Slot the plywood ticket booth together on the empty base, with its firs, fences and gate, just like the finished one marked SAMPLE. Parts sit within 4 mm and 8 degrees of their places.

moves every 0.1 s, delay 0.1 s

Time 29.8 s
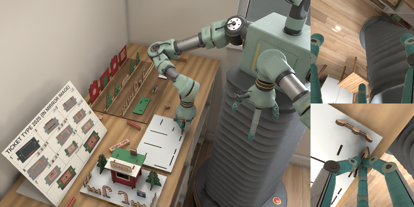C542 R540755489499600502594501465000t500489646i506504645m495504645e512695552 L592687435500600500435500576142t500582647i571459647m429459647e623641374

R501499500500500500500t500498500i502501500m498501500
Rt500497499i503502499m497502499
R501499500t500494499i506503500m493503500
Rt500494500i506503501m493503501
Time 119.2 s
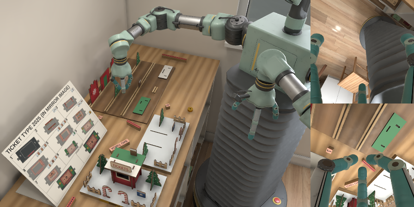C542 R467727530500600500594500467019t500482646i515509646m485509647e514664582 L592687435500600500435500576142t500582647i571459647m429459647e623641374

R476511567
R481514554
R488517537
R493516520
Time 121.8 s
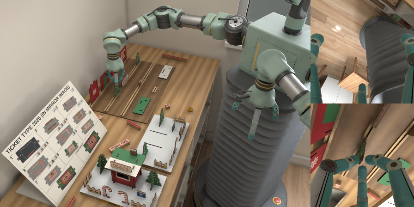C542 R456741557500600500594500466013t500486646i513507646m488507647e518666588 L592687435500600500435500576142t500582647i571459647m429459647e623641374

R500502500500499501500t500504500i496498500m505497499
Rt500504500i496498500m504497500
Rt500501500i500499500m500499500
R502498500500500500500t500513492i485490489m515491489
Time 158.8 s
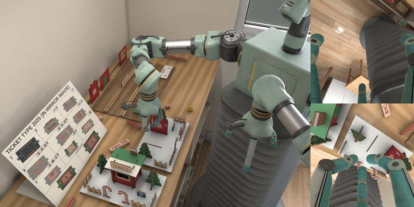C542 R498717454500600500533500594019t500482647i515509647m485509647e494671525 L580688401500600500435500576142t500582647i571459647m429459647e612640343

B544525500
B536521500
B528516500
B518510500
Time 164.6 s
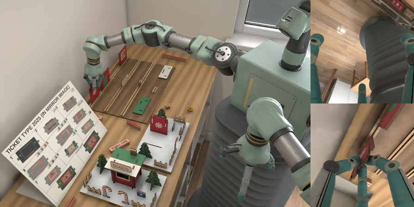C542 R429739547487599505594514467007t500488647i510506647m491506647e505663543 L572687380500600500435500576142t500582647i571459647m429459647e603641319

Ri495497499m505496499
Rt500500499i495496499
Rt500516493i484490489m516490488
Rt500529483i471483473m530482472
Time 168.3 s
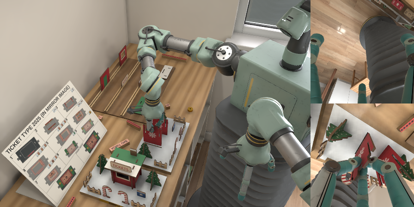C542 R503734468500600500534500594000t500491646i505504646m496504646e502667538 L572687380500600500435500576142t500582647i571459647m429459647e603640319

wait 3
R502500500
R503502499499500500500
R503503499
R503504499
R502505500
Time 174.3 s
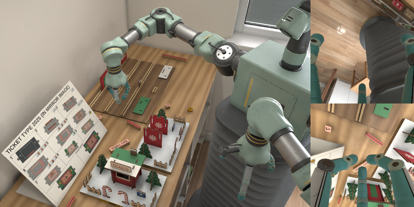C542 R465722503505600497582494443019t500482646i515509646m485509647e514652551 L572687380500600500435500576142t500582647i571459647m429459647e603641319

R480499533499543500500
R480500533499543500500
R482500534499543500500
R482500534499543500500
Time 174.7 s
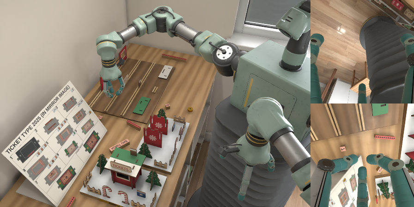C542 R457722514503600494545493411019t500482646i515509646m485509647e516651553 L572687380500600500435500576142t500582647i571459647m429459647e603641319

R483499535499544500500
R483499536499544500500
R485499536499543500500
R485500536499543501500
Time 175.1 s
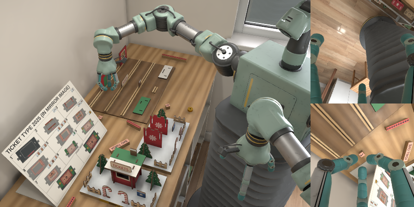C542 R451722525500600491497491400019t500482646i515509646m485509647e517651554 L572687380500600500435500576142t500582647i571459647m429459647e603641319

R487499536499543501500
R487499536500543501500
R488500537500543501500
R488500536500543501500e497507499
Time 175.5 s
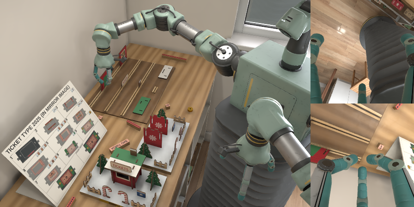C542 R446723537495599491450490414019t500482646i515509646m485509647e518650554 L572687380500600500435500576142t500582647i571459647m429459647e603641319

R489501537499543501500
R490500537499543502500
R491502538500543501500
R492502537500543502500
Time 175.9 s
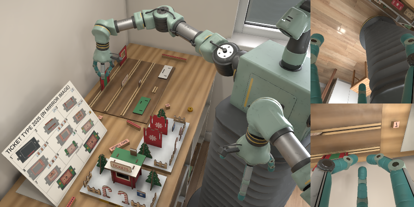C542 R442723549491599494416489448019t500482646i515509646m485509647e517652554 L572687380500600500435500576142t500582647i571459647m429459647e603640319

R493503537500543501500
R493504537500543502500
R494506538500541501500
R495509540501538502500
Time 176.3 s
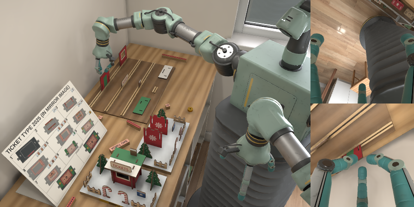C542 R439725562488599499401488494019t500482646i515509646m485509647e515653552 L572687380500600500435500576142t500582647i571459647m429459647e604641319

R496513536501529501500
R497516528501519501500
R499516517
R501514508
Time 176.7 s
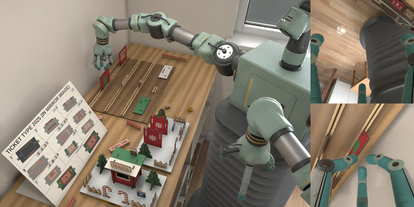C542 R437729574487599504405487530019t500482646i515509646m485509647e510658548 L572687380500600500435500576142t500582647i571459647m429459647e604641319

R502509503
hold
hold
hold
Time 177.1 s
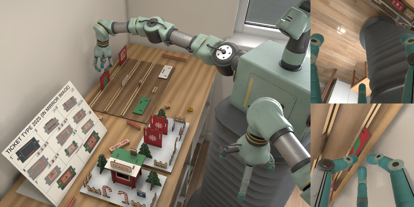C542 R437733576487599504406486532019t500482646i515509646m485509647e508661546 L572687380500600500435500576142t500582647i571459647m429459647e604641319

hold
R502498499500501500500
R503500499
R504503498
R505508498
R504513498
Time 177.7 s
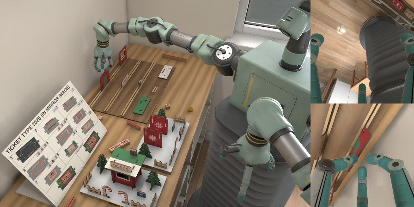C542 R437734576487599504407486533019t500482646i515509646m485509647e508661546 L572687380500600500435500576142t500582647i571459647m429459647e604641319

R503515499t500505500i496497500m505497499
R502514499
R502509499t500505500m505497500
R503504499t500505500i496498500m504497500
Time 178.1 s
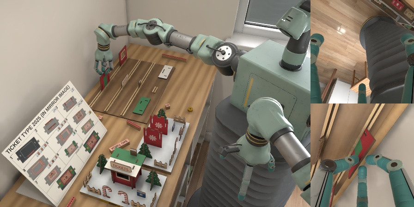C542 R437739576487599504407486533012t500486647i513507647m488507646e507663545 L572687380500600500435500576142t500582647i571459647m429459647e604641319

R504500499t500505500i496498500m504497500
Rt500499500i496498500m505497500
Ri496497500m505496500
Rt500499499i495496499m505496499
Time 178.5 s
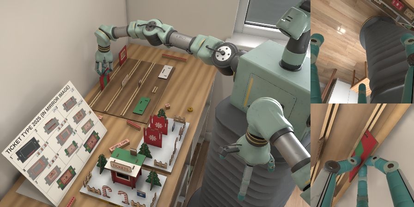C542 R437740576487599504407486533006t500488647i509506647m492506647e507663545 L572687380500600500435500576142t500582647i571459647m429459647e604641319

Rt500503499i498498499m502498498
Rt500516493i483490488m518490487
Rt500527483i470483472m531482471
Rt500534475i463479459m538478458
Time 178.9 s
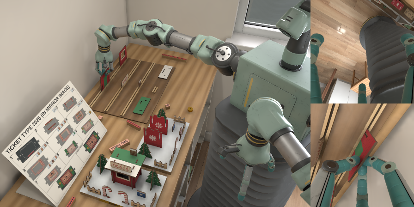C542 R437740576487599504407486533001t500488647i506504647m494504647e507663545 L572687380500600500435500576142t500582647i571459647m429459647e604641319

Ri464479460
R503497499t500531476i464479461
hold
Rt500531477
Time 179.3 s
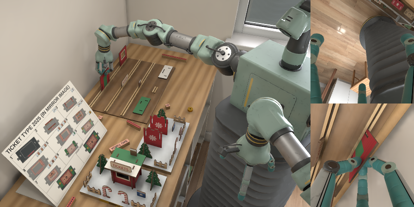C542 R438740576487599504407487533000t500490645i505504645m496504646e507663545 L572687380500600500435500576142t500582647i571459647m429459647e604641319

hold
hold
R502492500
R502484500
R502470500
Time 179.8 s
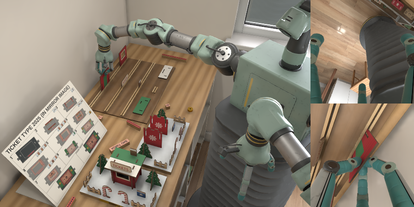C542 R438739576487599504407486533000t500491645i505504645m496504646e508662545 L572687380500600500435500576142t500582647i571459647m429459647e604641319

R502459499
R503449499
R503444499
R503443500
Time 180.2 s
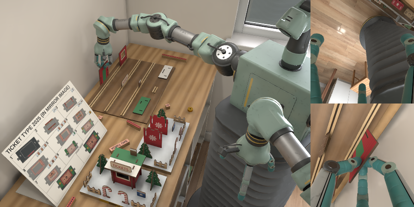C542 R438727576487599504407486533000t500491645i505504645m496504646e511657548 L572687380500600500435500576142t500582647i571459647m429459647e604641319

R502447500
R502457499
R502469499
R502481499
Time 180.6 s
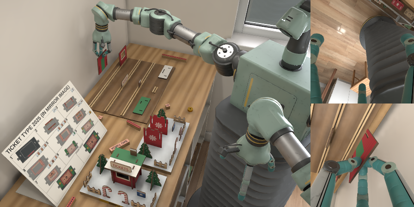C542 R438710576487599504407486533000t500491645i505504645m496504646e513654550 L572687380500600500435500576142t500582647i571459647m429459647e604641319

hold
hold
hold
hold
B497498500
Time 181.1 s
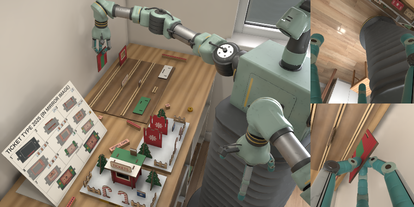C542 R438707576487599504407486533000t500491645i505504645m496504646e512653550 L572687380500600500435500576142t500582647i571459647m429459647e604641319

B490494500
B479487500
B467480500
B456474500
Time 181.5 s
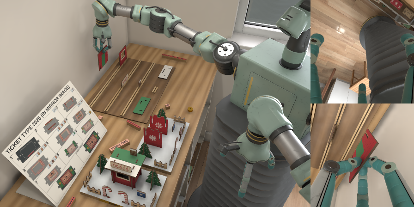C542 R439707580487599505406486533000t500491645i505504645m496504646e514653554 L573688384501600501435500576142t500582647i571459647m429459647e605640323

B448470499
B443466499
B441465499
B442465500
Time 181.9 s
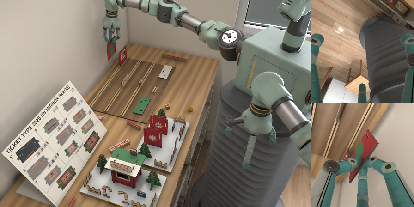C542 R448707606487599504407486533000t500491645i505504645m496504646e521653576 L582687410500600500435500576142t500582647i571459647m429459647e611640345

B446468500
B451471500
B459476500
B469481500
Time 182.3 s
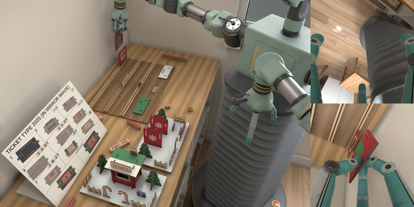C542 R456708629487599504407486533000t500491645i505504645m496504646e529653600 L590687433500600500435500576142t500582647i571459647m429459647e621641368

B481488500
hold
hold
hold
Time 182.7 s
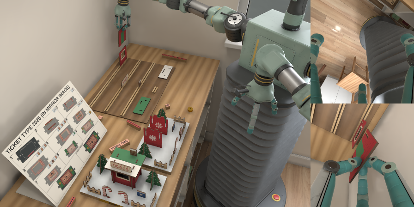C542 R459708637487599504407486533000t500491645i505504645m496504646e533653610 L592687441500600500435500576142t500582647i571459647m429459647e624641378

hold
hold
hold
hold
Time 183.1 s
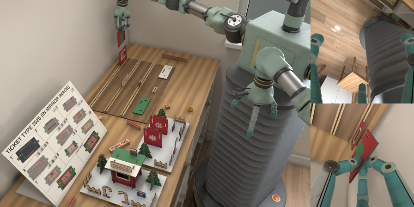C542 R458707635487599505407486533000t500491645i505504645m496504646e533653609 L592687439500600500435500576142t500582647i571459647m429459647e624641378

hold
hold
hold
hold
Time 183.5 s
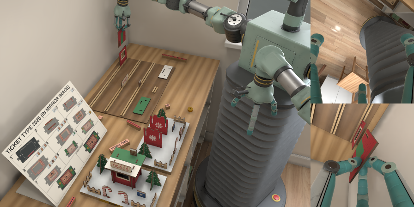C542 R458707635487599504407486533000t500491645i505504645m496504646e533653610 L592687440500600500435500576142t500582647i571459647m429459647e624641378

hold
hold
R502488500
R503478497500499500500
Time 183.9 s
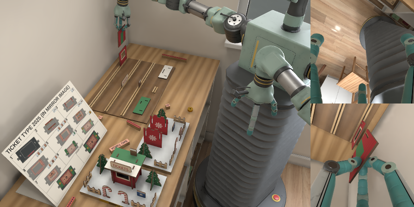C542 R458707636487599504407486533000t500491645i505504645m496504646e533653609 L592687440500600500435500576142t500582647i571459647m429459647e624641378

R506469485500494500500
R510469471500486500500
R513475461500472500500
R515484457500460499500
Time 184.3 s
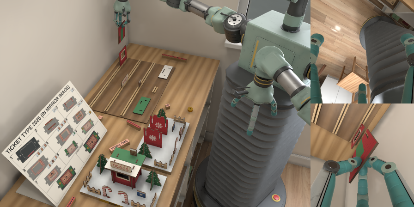C542 R459699630487599503404486525000t500491645i505504645m496504646e534651611 L592687440500600500435500576142t500582647i571459647m429459647e624641378

R515491457500451499500
R514495456500447499500
R513496456500446499500
R513497456500445498500
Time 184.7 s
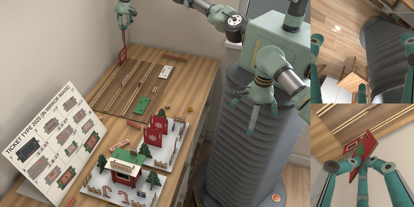C542 R463696616488599497405487472000t500491645i505504645m496504646e540648615 L592687440500600500435500576142t500582647i571459647m429459647e624641378

R514497457500446498500
R514498457500446499500e495502497
R513499457500446499500e493504495
R513499456500446499500e492507494
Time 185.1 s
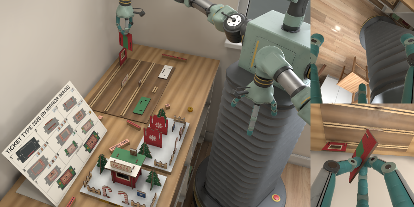C542 R467695602493599492438489422000t500491645i505504645m496504646e541646615 L592687440500600500435500576142t500582647i571459647m429459647e624641378

R513499456500445499500
R513500456501445500500
R513500456501445500500
R513500456501446500500
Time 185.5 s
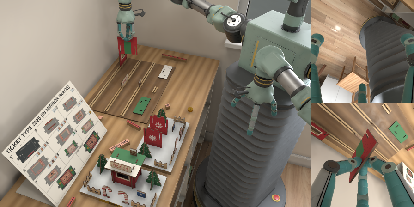C542 R471696587500600491495491401000t500491645i505504645m496504646e538648614 L592687440500600500435500576142t500582647i571459647m429459647e624640378

R513499456500446500500
R513500456500446500500
R513499456500446501500
R513500456500446501500
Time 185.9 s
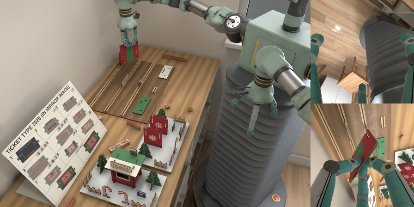C542 R474696573505600493553491416000t500491645i505504645m496504646e533650610 L592687440500600500435500576142t500582647i571459647m429459647e624640378

R514499456500446501500
R514500456500446501500
R514499456500446502500
R513500456500446502500e479512476
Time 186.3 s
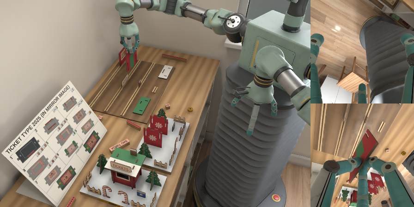C542 R478696558507600497592493462000t500491645i505504645m496504646e527657604 L592687440500600500435500576142t500582647i571459647m429459647e623640378

R513499456500446502500e480505476
R514499456500445501500e481499476
R514499456499445501500e482497476
R514499457499446501500e482497474
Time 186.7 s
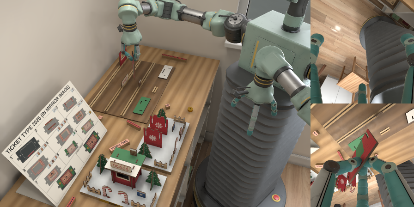C542 R482697544505600501597494522000t500491645i505504645m496504646e521659597 L592687440500600500435500576142t500582647i571459647m429459647e623640378

R513499457499446501500e483496474
R513499457499446501500e483496473
R514499456498446501500
R514500456498446501500
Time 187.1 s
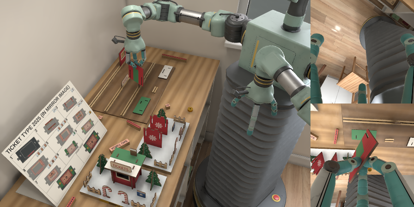C542 R485697530503600503566496575000t500491645i505504645m496504646e516658589 L592687440500600500435500576142t500582647i571459647m429459647e623640378

R514500456498446501500
R513499457498446500500
R513500457499446500500
R513500457499446500500
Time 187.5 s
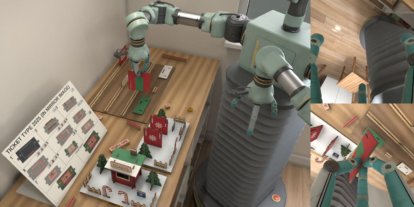C542 R489698515500600503511497599000t500491645i505504645m496504646e511657579 L592687440500600500435500576142t500582647i571459647m429459647e623640378

R513501456498446500500
R514501456498446500500
R514502456498446499500
R514504457499447500500
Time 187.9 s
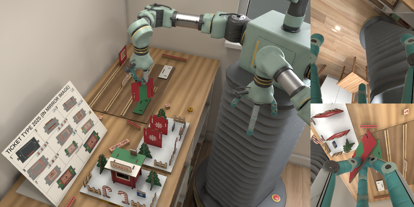C542 R492698501499600501452499588000t500491645i505504645m496504646e507655569 L592687440500600500435500576142t500582647i571459647m429459647e623640378

R514506456502450504500
R514510455504456508500
R513517459505468509500e494504455
R511523467503481507500
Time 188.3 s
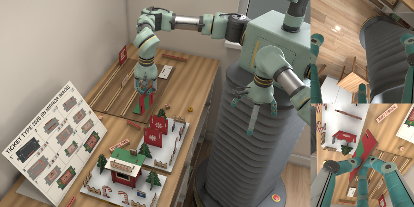C542 R496701486494600503413493549000t500491645i505504645m496504646e504653556 L592687440500600500435500576142t500582647i571459647m429459647e623640378

R508524480
R504519491500497501500
R502510498
hold
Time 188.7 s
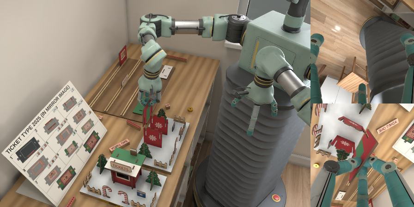C542 R498709479489599504408489538000t500491645i505504645m496504646e503657547 L592687439500600500435500576142t500582647i571459647m429459647e623640378

hold
R502499500
hold
hold
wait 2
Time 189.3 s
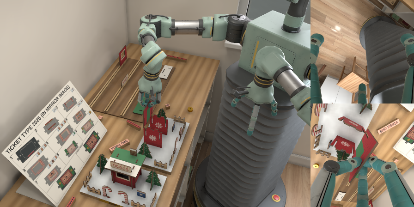C542 R498710479490599504408489538000t500491645i505504645m496504646e503658547 L592687440500600500435500576142t500582647i571459647m429459647e623640379

R500499501
hold
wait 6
R503500501500499499500
R504502502500497498500
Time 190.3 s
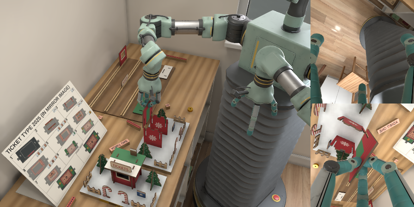C542 R498710480490599504408489538000t500491645i505504645m496504646e503658547 L592687440500600500435500576142t500582647i571459647m429459647e623640378

R504503502
R503504502500498498500
R502507501
R501512501
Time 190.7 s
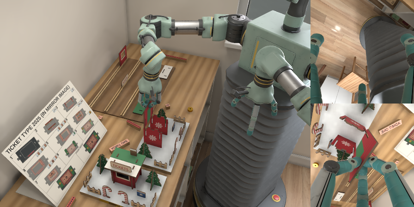C542 R498711480491600503407491536000t500491645i505504645m496504646e503659548 L592687440500600500435500576142t500582647i571459647m429459647e623640378

R501522501
R501529501
R501530501
R501525500
